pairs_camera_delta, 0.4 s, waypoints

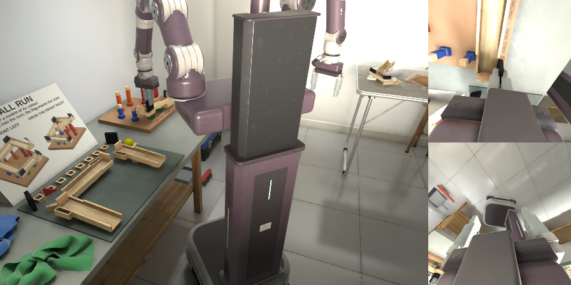R 469 -223 1264, 0 86 52, 69 37 -62, 94. L -298 -187 1372, 1 85 53, 93 19 -32, 7. Base. Camera 690, 0 -85 -52

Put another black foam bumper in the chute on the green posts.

R: position x=+0 y=+0 z=+0 | L: position x=-1 y=+8 z=+5 rotation rx=+0.1 ry=+0.0 rz=+0.0 grip=-7
